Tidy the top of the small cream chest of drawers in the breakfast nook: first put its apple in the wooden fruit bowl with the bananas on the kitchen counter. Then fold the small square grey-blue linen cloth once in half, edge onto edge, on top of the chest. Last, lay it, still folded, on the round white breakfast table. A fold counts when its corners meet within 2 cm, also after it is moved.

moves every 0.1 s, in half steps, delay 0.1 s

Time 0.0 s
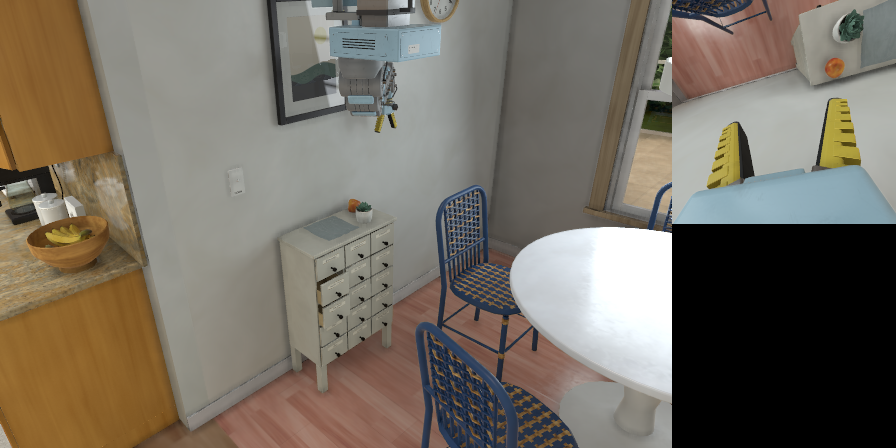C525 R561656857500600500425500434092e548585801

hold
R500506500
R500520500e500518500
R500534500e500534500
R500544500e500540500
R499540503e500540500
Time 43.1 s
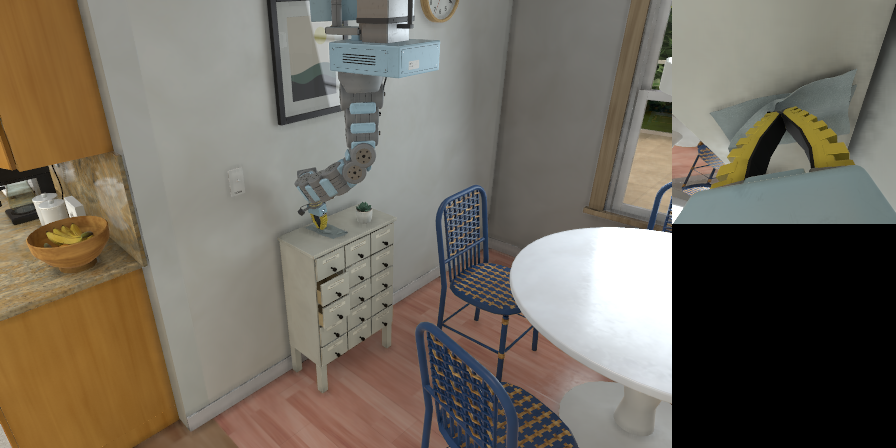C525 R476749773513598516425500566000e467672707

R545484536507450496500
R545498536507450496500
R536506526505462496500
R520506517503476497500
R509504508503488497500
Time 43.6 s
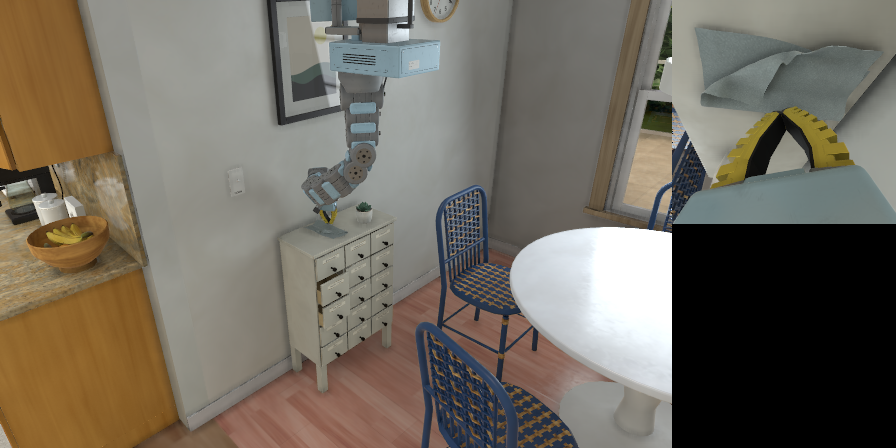C525 R486746781508597525406500533000e473675708

R503502501502496499500
hold
hold
R500508500
R501518497
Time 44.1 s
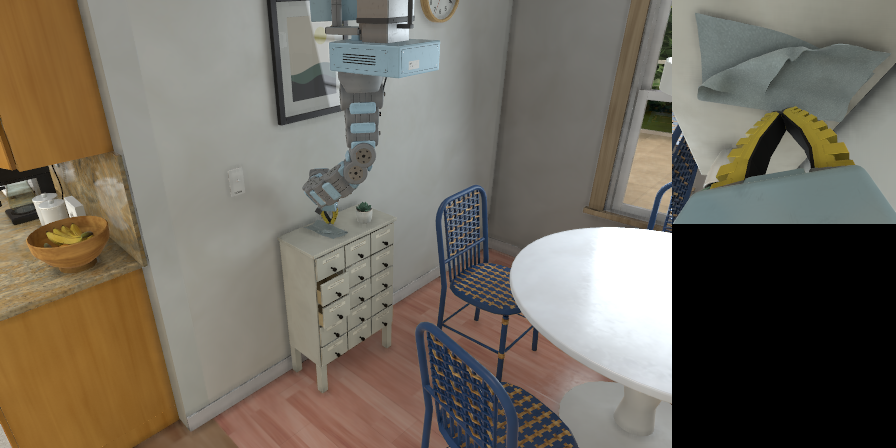C525 R487747782508596526404500528000e475676708

R504524492e501506496
R502524487
R498518475498500501500
R497508465
R494502462496502501500
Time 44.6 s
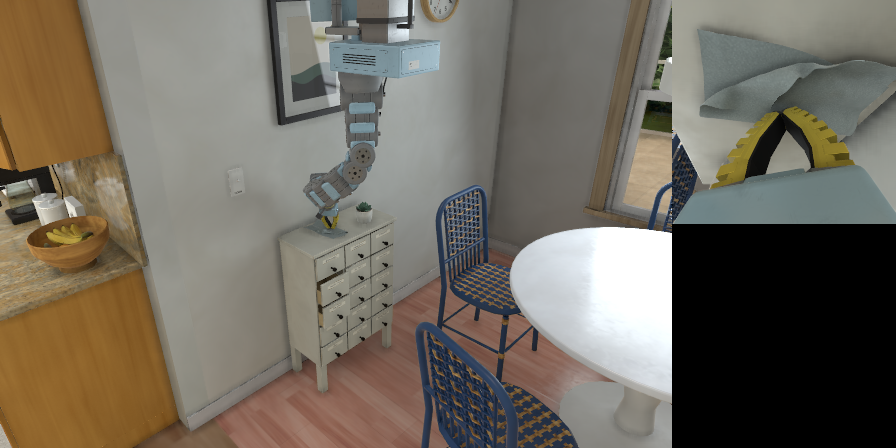C525 R487752778508596526404500528000e475678706

R492502463494504502500
R495500466494504502500
R497500465494502502500
R495500470494502502500
R495502477
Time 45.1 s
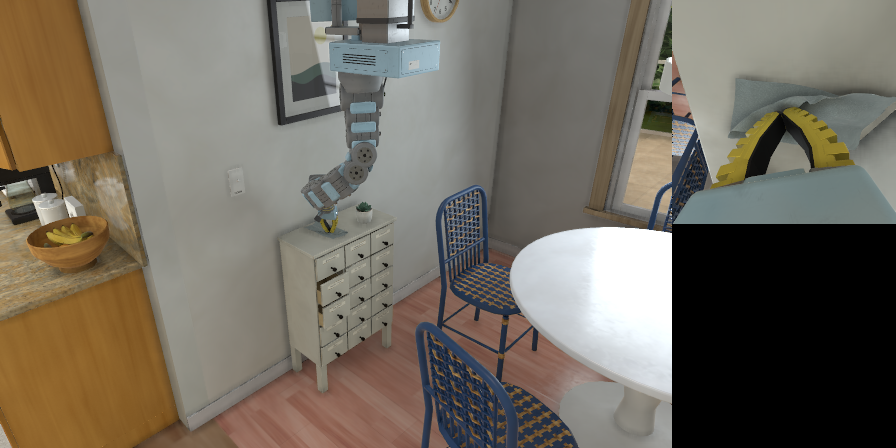C525 R486753768506598521405500530000e473676699

R496502489
hold
R500500500
hold
hold
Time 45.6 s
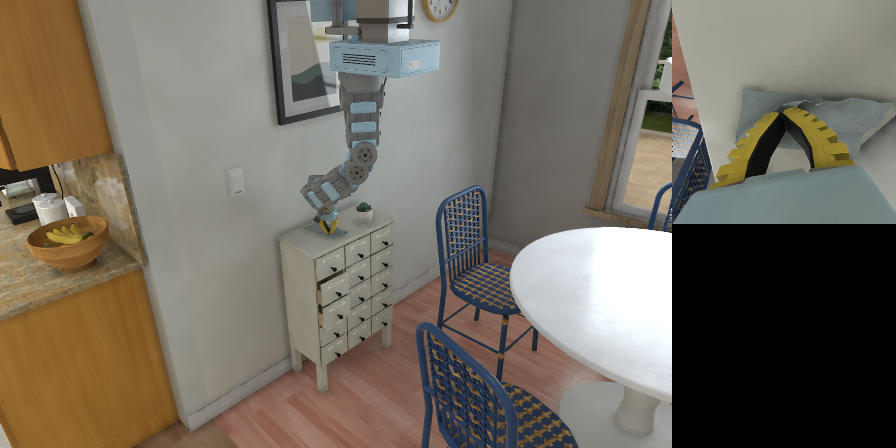C525 R485753765506598520405500531000e473676697

hold
R500490500
R501480502
R503472516500498500500
R510466531500494500500
R514468544499490498500
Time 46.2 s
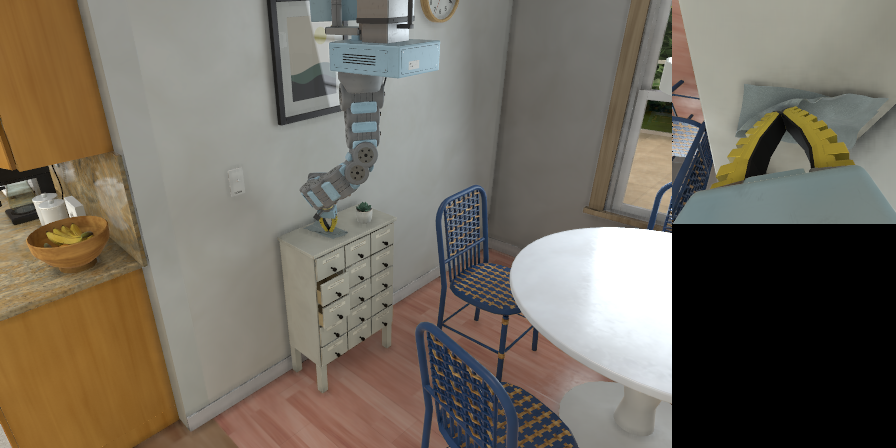C525 R485749766506598520405500530000e472674698

R515476548499488498500e509496548
R511482541500490500500
R507490523498494501500
hold
R501498504
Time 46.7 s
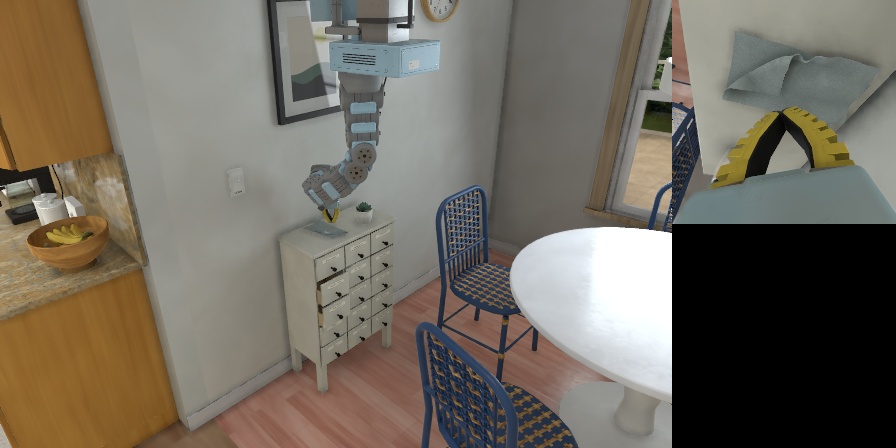C525 R488743777505598520402500522000e474673708

R500500500
hold
hold
R504502499502508499500
R509504495506518498500
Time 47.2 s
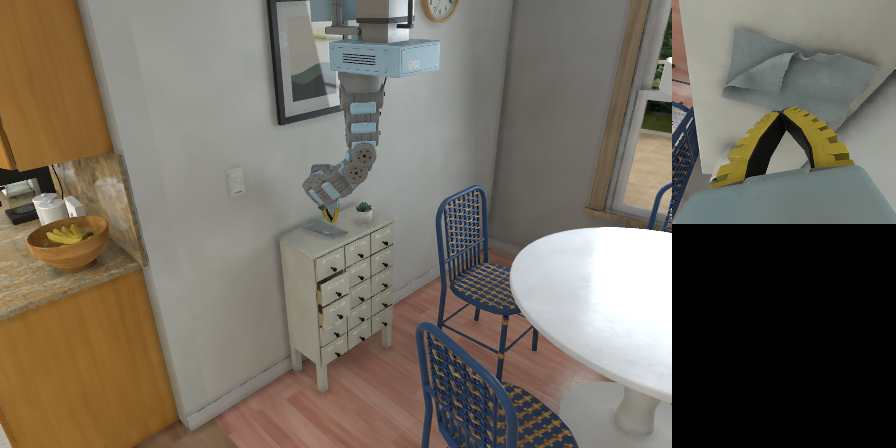C525 R489743777505598520402500522000e475673708

R518508490509532495500
R525514486511546494500
R527516485513554494500
R527516485511554494500
R520522491509540495500
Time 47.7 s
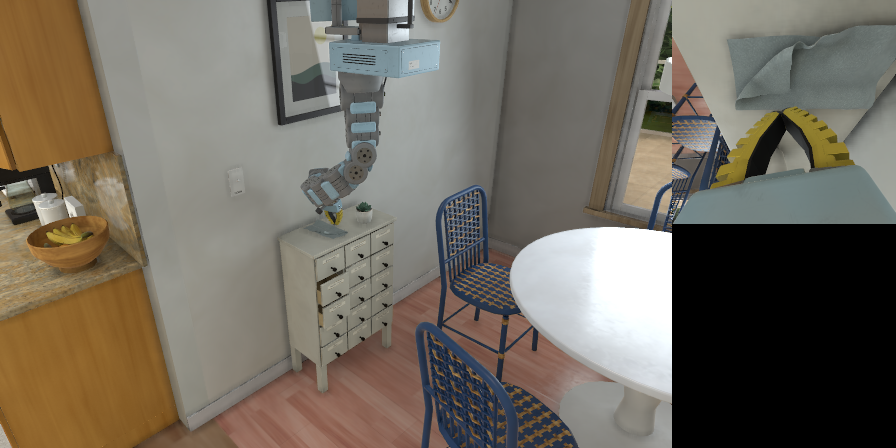C525 R494746774516596524416501554000e473674703

R511530494505524496500
R501526491503512497500
R493518490500504500500
R483510485495500506500
R479504481492500509500e489484499
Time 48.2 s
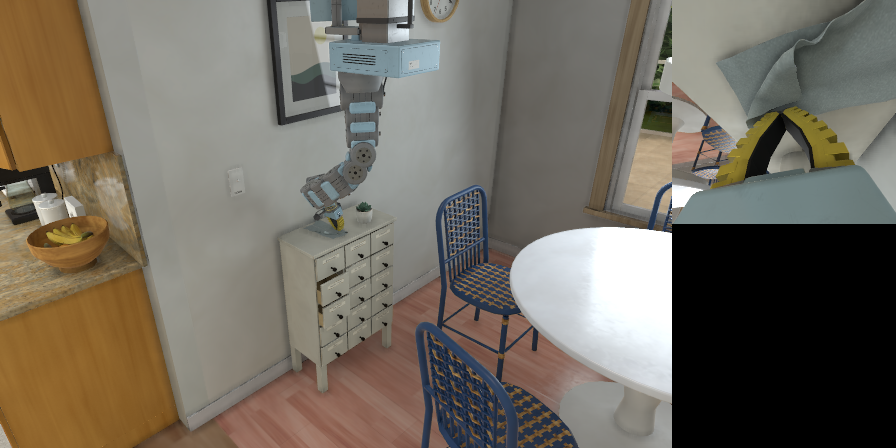C525 R496752772524594524430501571000e472677701

R479502479490500509500
R482502483492500509500
R491500490495500506500
hold
hold
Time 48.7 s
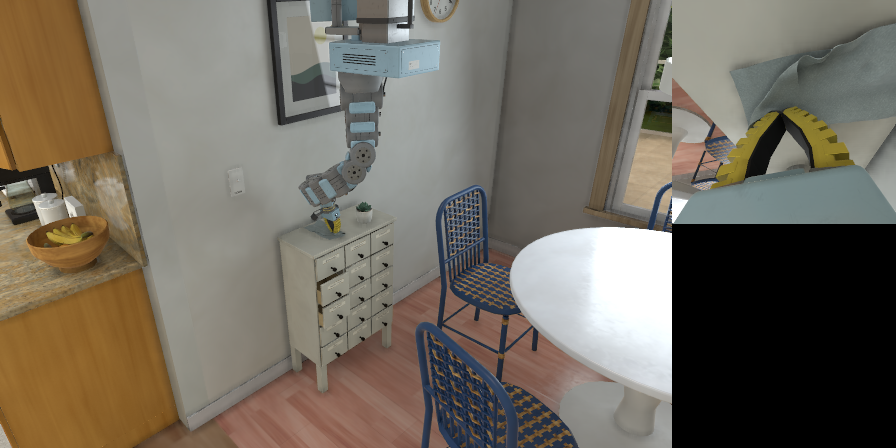C525 R492753767518597518430500571000e471674701

hold
hold
R502494499498500501528
R500486500
R497474503497500503500
R492466507492502509500e504488518
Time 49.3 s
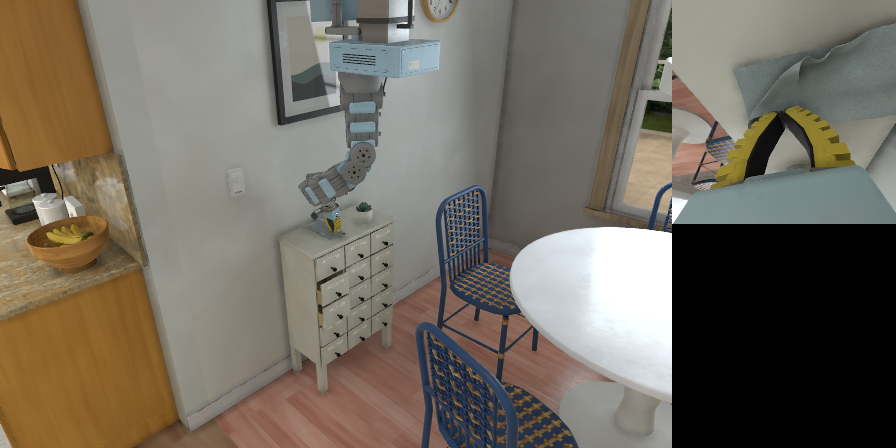C525 R492751767517597517430500571012e471673702

R484466516485506517500e514492544
R476472518478506522500
R478480515481506519500
R486490509487504512500
R493496504494502506500
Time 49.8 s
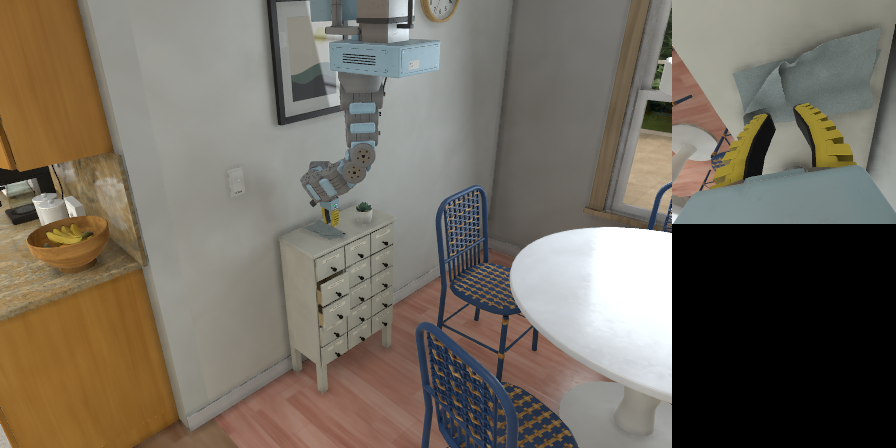C525 R487744770504600504432500574029e473670713

R498498501497500503500
R499500498
hold
R500502500502500499511
R502510499508500491500
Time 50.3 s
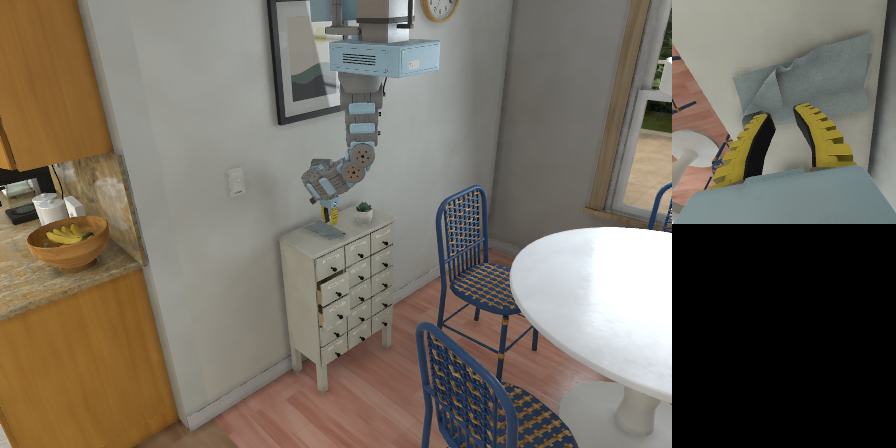C525 R486743771500600500433500574029e473669716

R504522499514500483500
R506534498518500477500
R509538501520500477500
R504532501515500487500
R500522500
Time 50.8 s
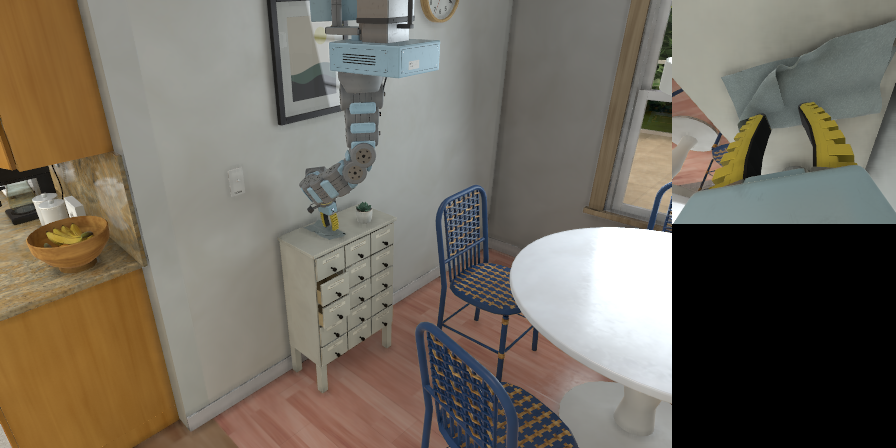C525 R487750771515598512433501575041e471674707

R498512501
hold
hold
hold
R500500500500500500490
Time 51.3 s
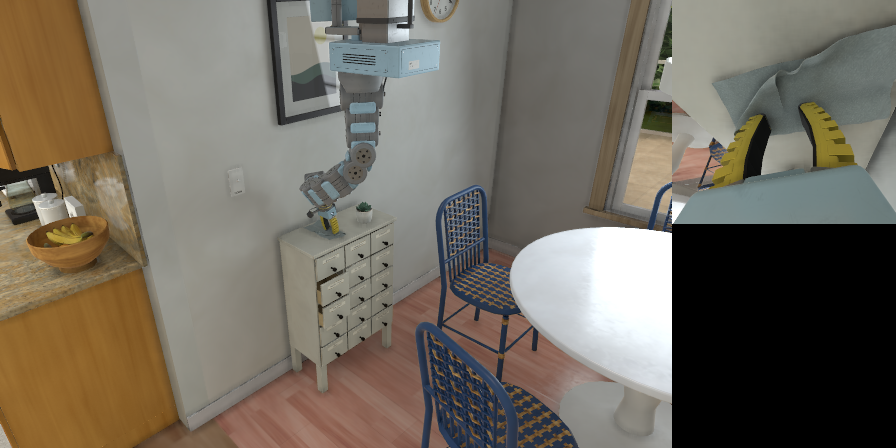C525 R487753771517598515433500574041e472676705

R500502500500500500490
R502502499500500500490
R502500499500500500490
R500500500500500500490
R500500500500500500494
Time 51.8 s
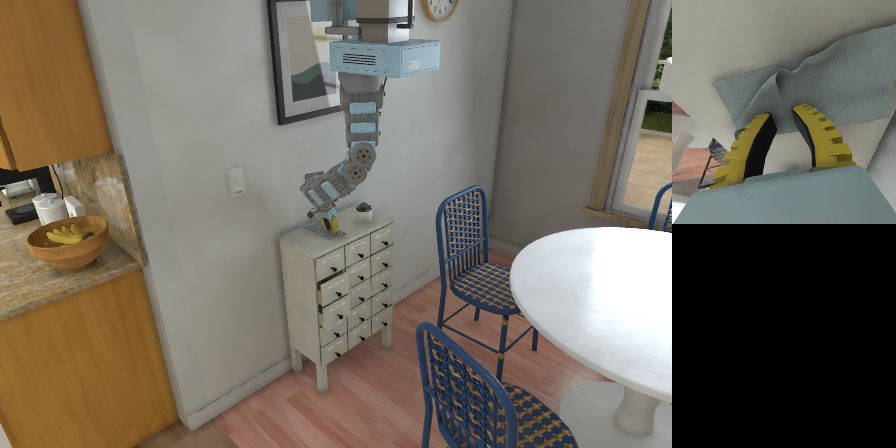C525 R487753771516598515433500574023e472676705

hold
hold
hold
hold
R500500500500500500523
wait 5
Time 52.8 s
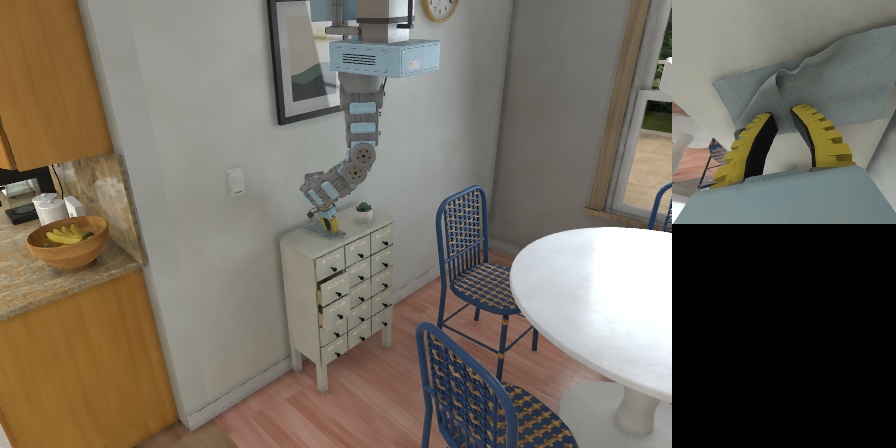C525 R487753771516598515433500574029e472676705

hold
hold
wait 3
R500504500
R500506500
R500504500
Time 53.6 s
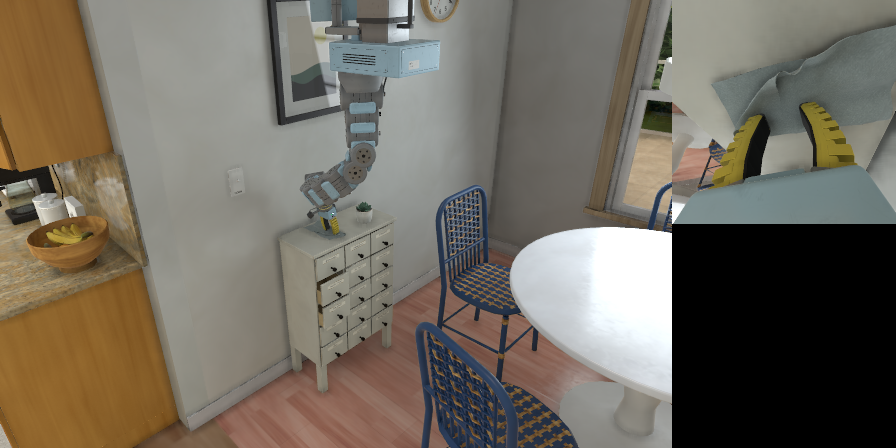C525 R487753771516598515433500574043e472676705

R500504500
hold
hold
R500502500
hold
R500500500
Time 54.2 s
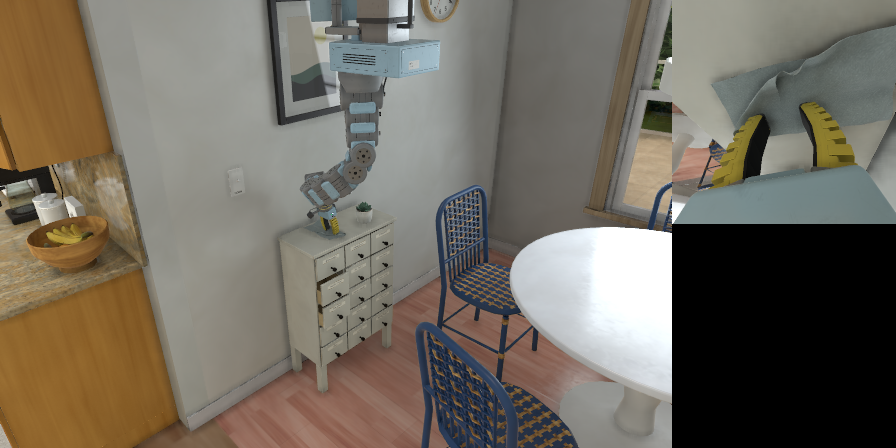C525 R487753771517598515433500574043e472676706

hold
R500502500
hold
R500502500500500500490
R500502500500500500490
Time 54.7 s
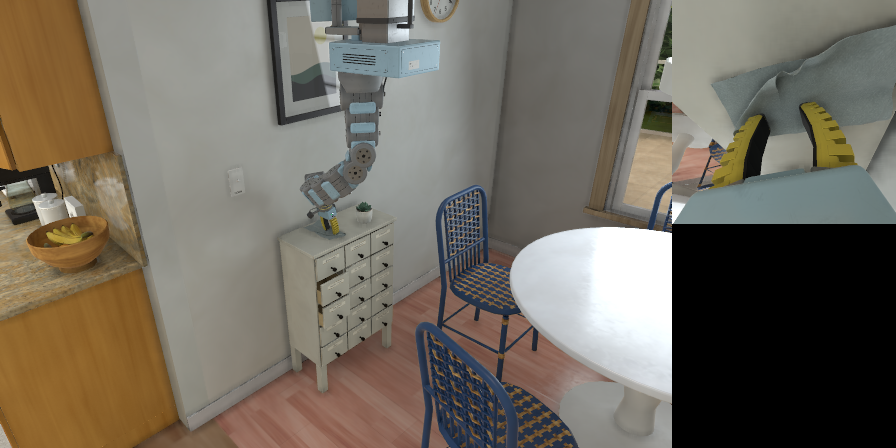C525 R487753771517598515433500574043e472676706

R500502500500500500490
R500502500502500499490
R500502500502500499490
R501502497500500500492
R500500500
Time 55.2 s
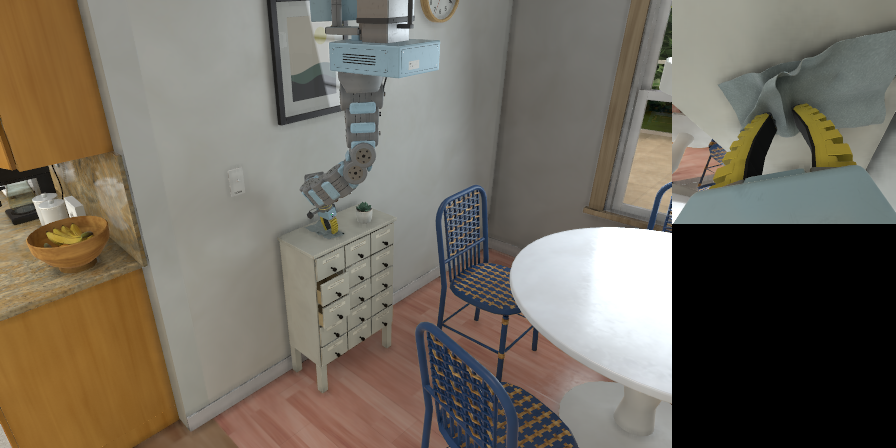C525 R487753771517597515433500574025e472677705

R500500500
hold
hold
hold
R500500500500500500532
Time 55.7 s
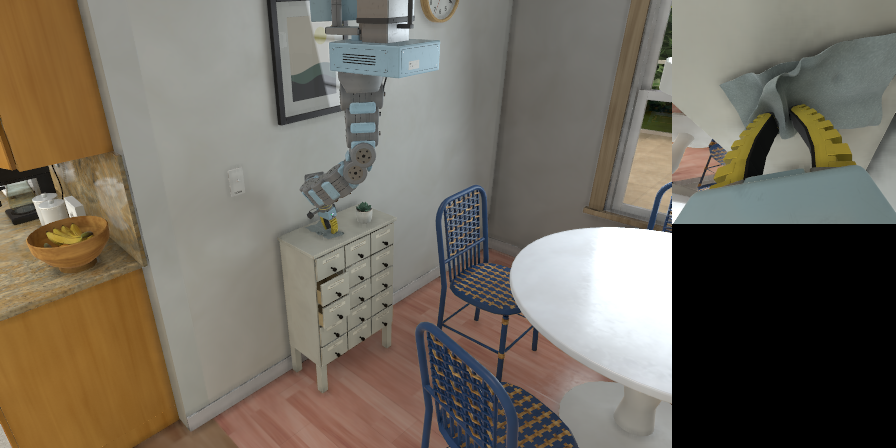C525 R487753771517597515433500574019e472677705

hold
hold
hold
hold
hold
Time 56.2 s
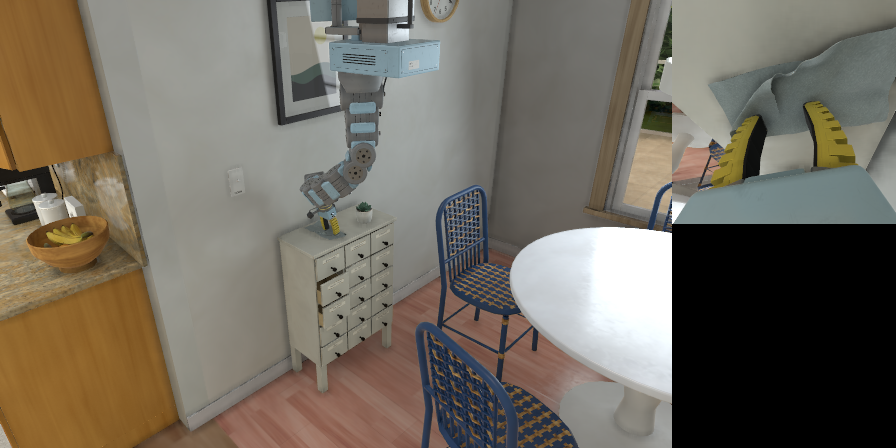C525 R487753771517597515433500574052e472677705

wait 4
R500490500
R502480499500496500500
R501476497502480499500
R500480494504460499500e498492473
R501488491503448497500
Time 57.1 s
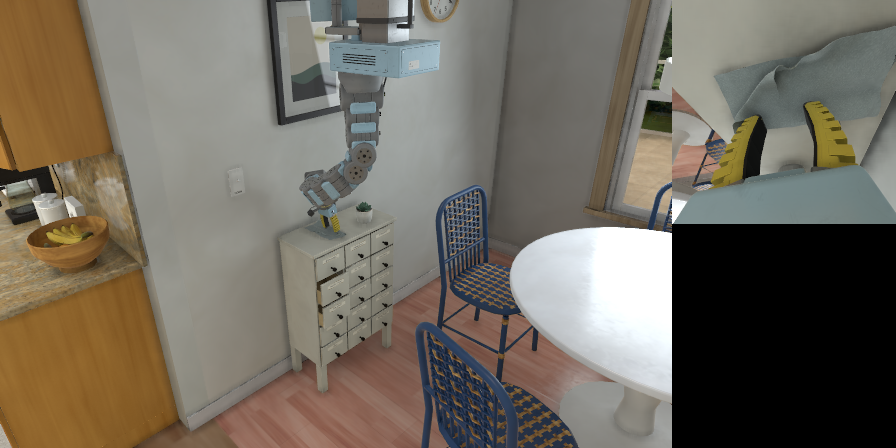C525 R488749771516597517428500570052e472675704

R502494493503442497500
R500502494505440496500
R503508495506446498500
R503520495502468499500
R499528498500488500500
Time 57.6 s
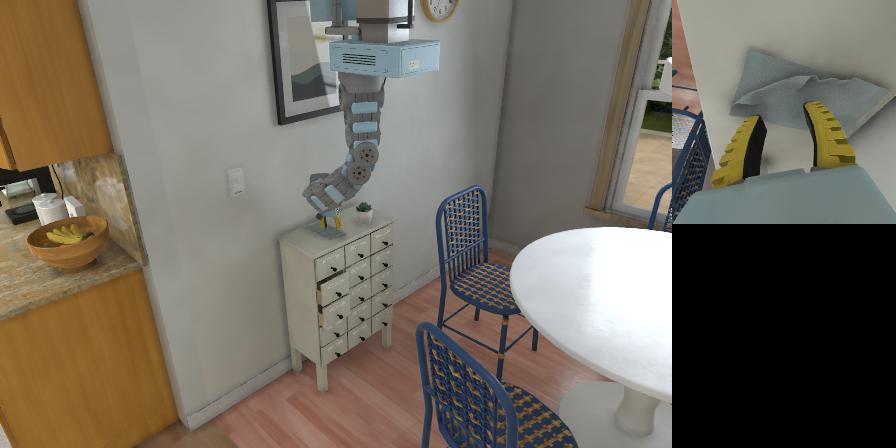C525 R488749769506596526403500524052e476678695

R497524499
R502516499
R501508502
R500506500
hold
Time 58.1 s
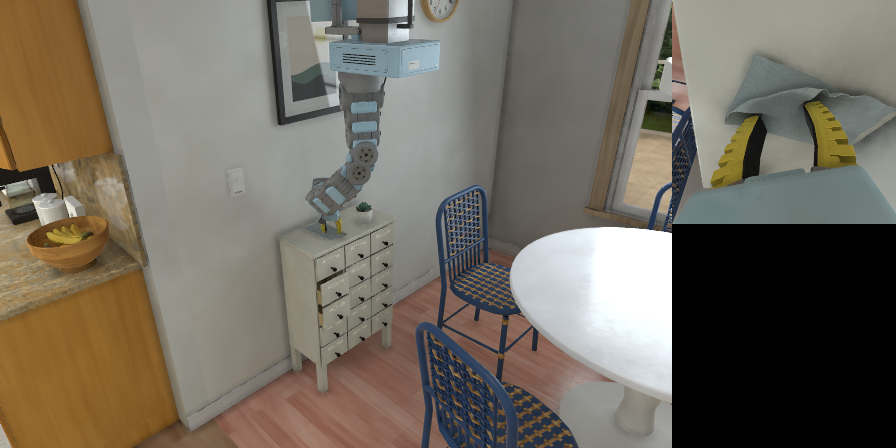C525 R488753768505596527402500519052e478681695

hold
R500502500
R500498500
hold
hold
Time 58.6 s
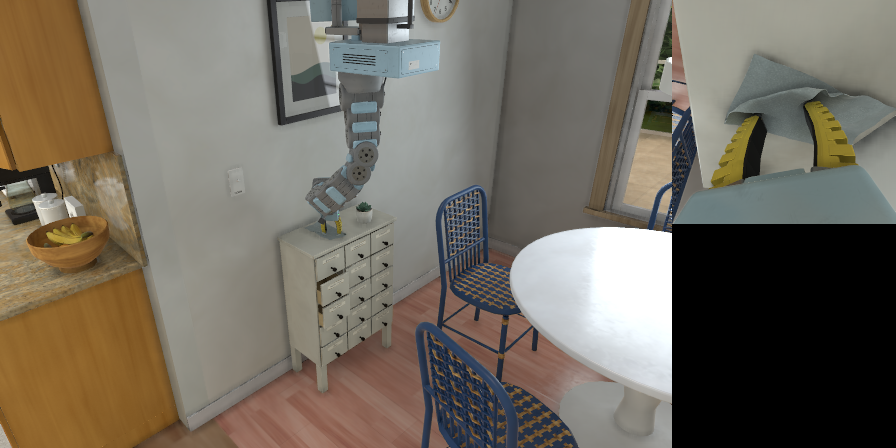C525 R488753768505596527402500519052e478681695

R503498501502500499490
R502500499500500500490
R500500500500500500490
R499500503500500500490
R500500500500500500490
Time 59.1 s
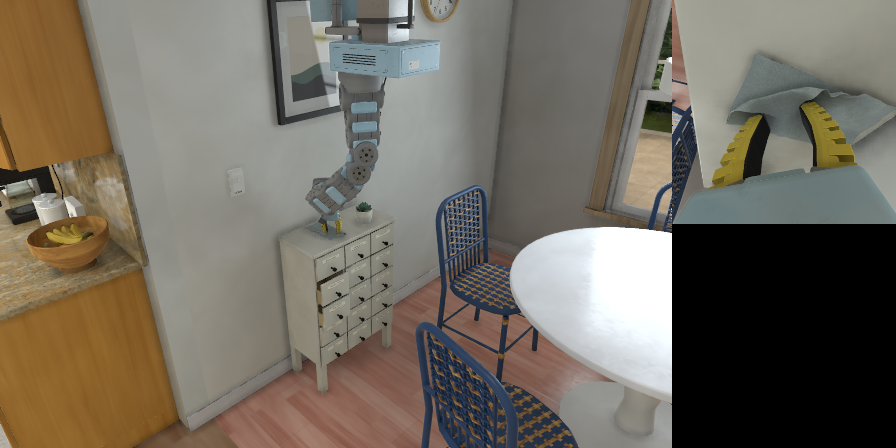C525 R488753768505596527402500519043e478681695

R500500500500500500490
R499500498500500500490
R500500500500500500492
hold
hold
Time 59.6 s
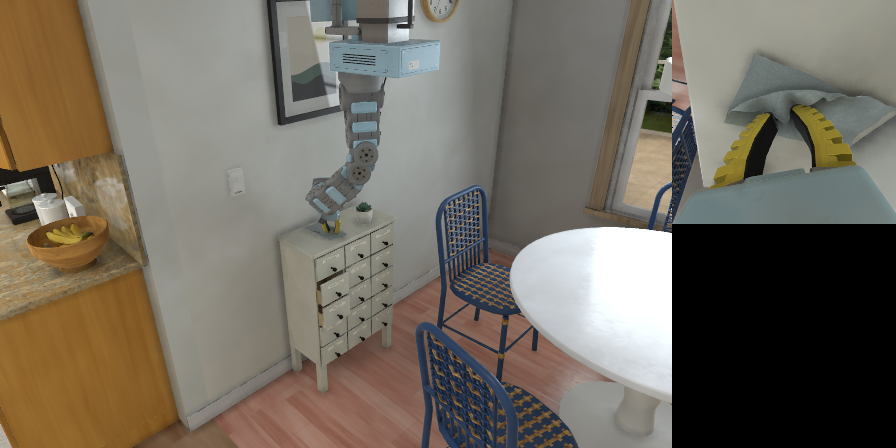C525 R488753768505596527402500519020e478681695

hold
hold
R500500500500500500490
R500500500500500500490
R500500500500500500494
R500500500500500500495
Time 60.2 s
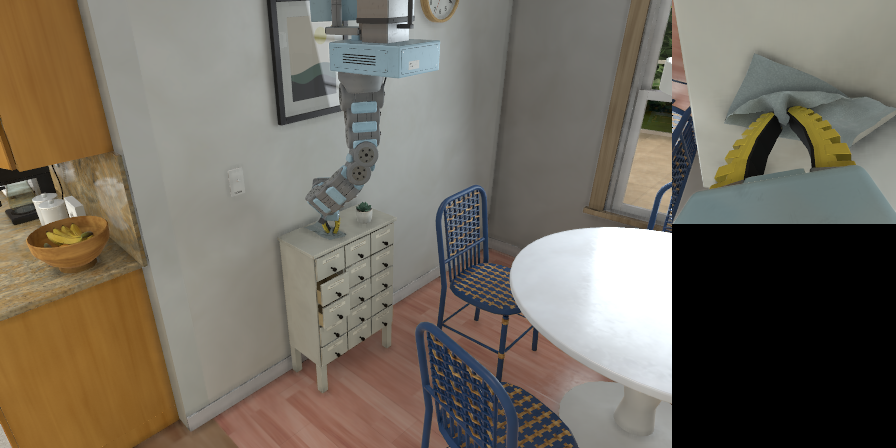C525 R488753768505596527402500519011e478681695

hold
hold
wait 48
R500496500502500499500
R499488498504500499500
R497480490510500497500
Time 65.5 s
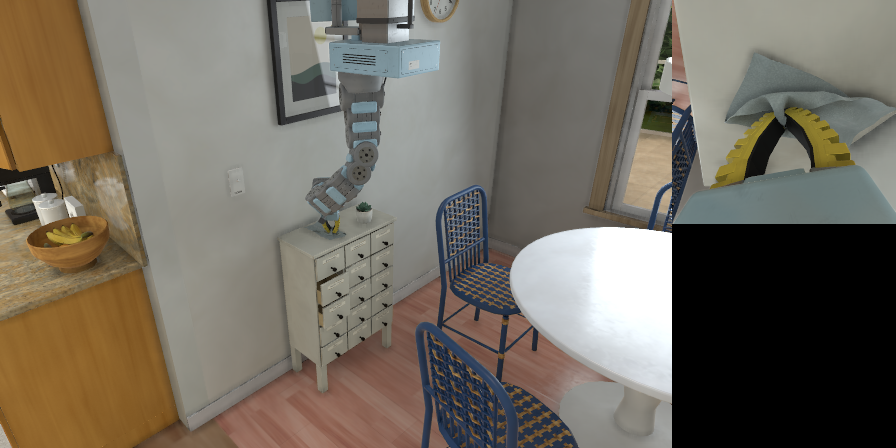C525 R488752768505596528402500519003e478681694

R494472481520500496500
R492476467528500495500
R494486460536500493500e490480396
R495500458535500491500e492484402
R492510461531502492500e502496413
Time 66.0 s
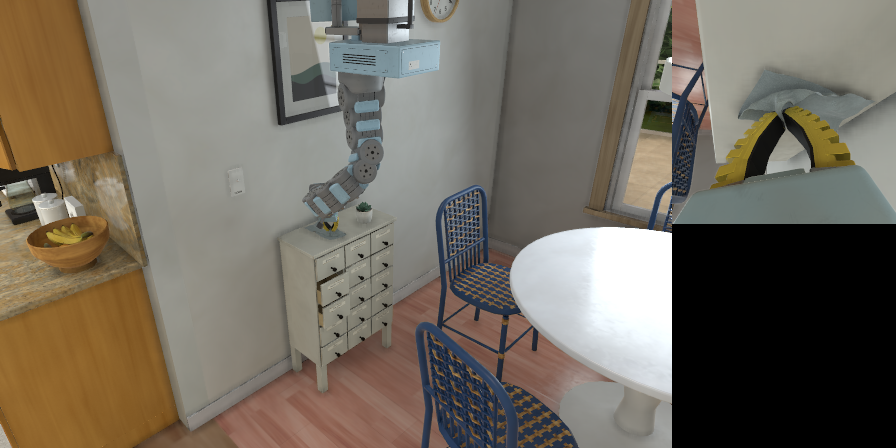C525 R487747762509588546402500519003e476677676

R492514469525500494500e510508432
R493514479518498496500e509510455
R496510487510500499500e505508475
R498504494504500501500e505504488
hold
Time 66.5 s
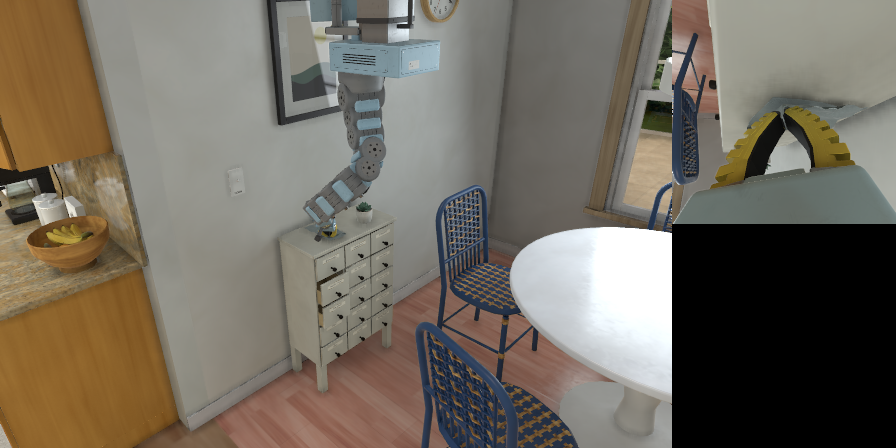C525 R485750754513577562402500519003e477678661

hold
hold
R501498502500500500513
hold
R498500501
hold
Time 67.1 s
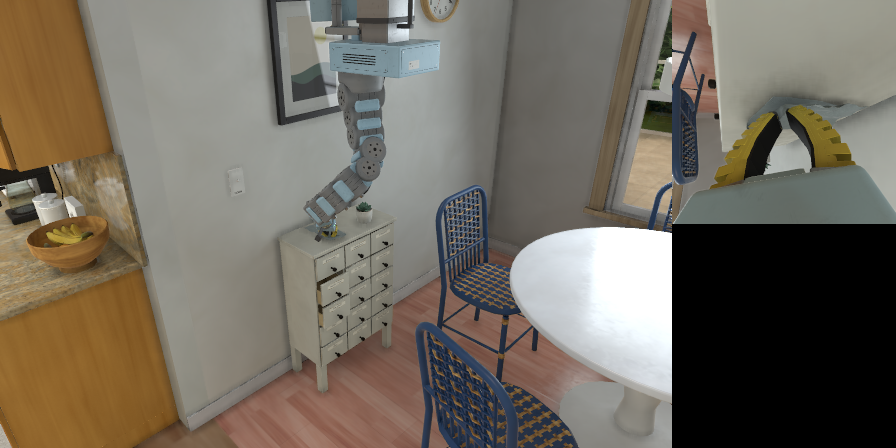C525 R486750754512577563402500519011e478678661

R498498494
R497496484e503492484
R497486478496500501500e512488479
R495470478490502503500e505476490
R493462483484504503500e495464504
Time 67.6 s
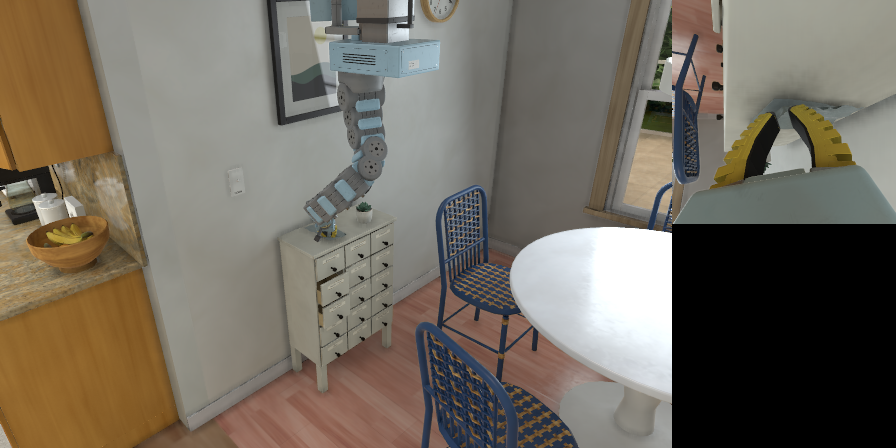C525 R485749752512577562402500519017e479676658

R485464507475514508500e470462545
R475472535467528515500
R468476550466536519500e456492613
R473480553468536519500e468502617
R475484554466536517500e470494629
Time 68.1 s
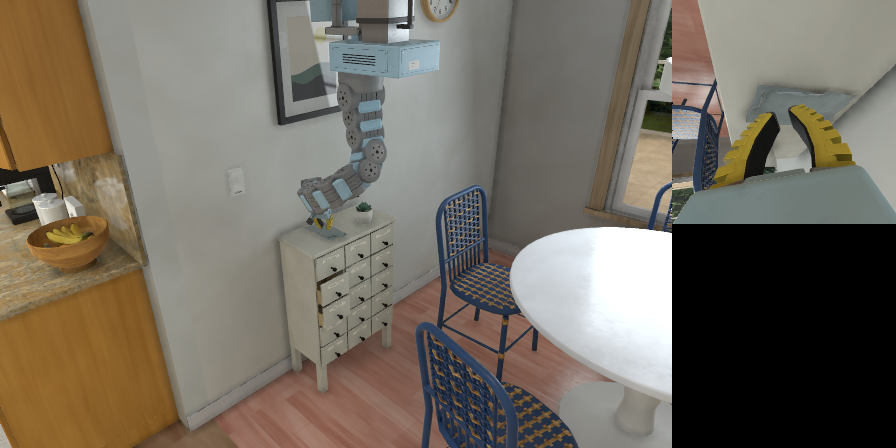C525 R479739756511591540407495537017e471669673

R468482558464540520500e477490639
R470482558466540519500e487486638
R476482552468536519500
R479486540473526515500
R488490527482518510500
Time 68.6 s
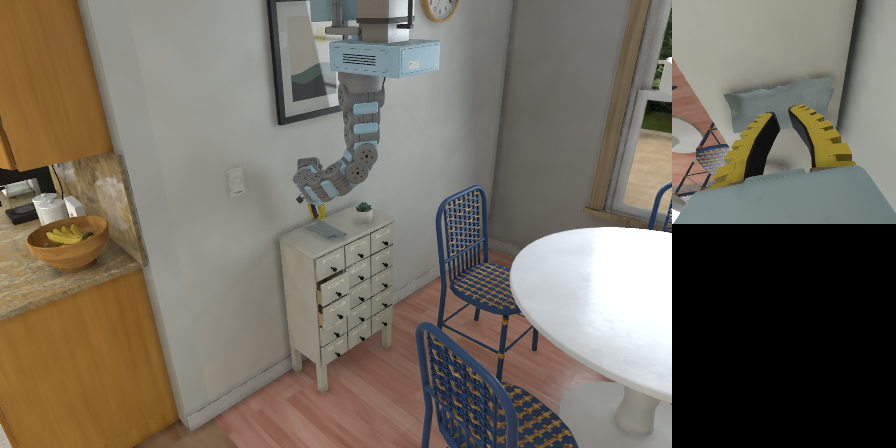C525 R471735770504600509427497568017e465666708

R494496514489510506500
R499498503495504504500
hold
hold
hold
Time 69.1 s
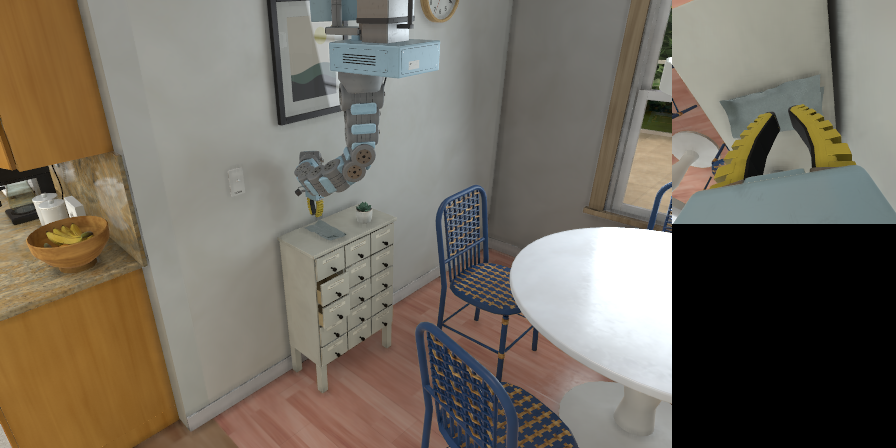C525 R470733774500600500433500574017e466664717

R501508510500500500483
R503516524
R509526541503500501500
R510536558503500503500
R514542569503500503500
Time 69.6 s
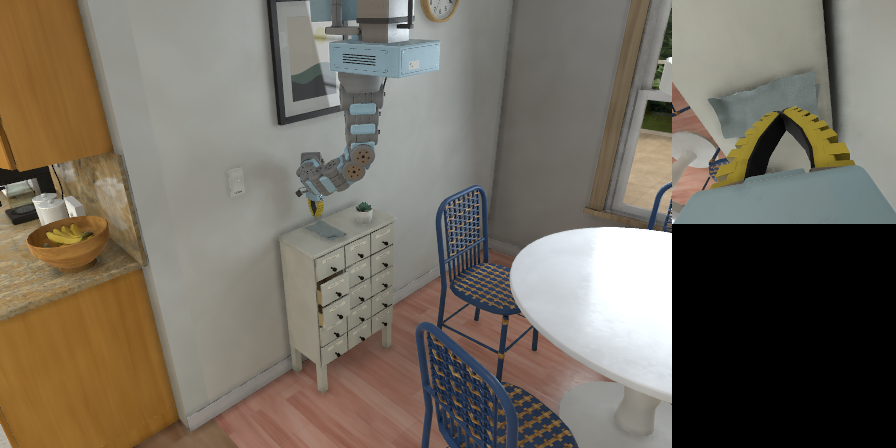C525 R470736778500600500433500574000e469666722

R514542571505500503500
R511544549503500503500
R509542529503500503500
R505534517
R506528506
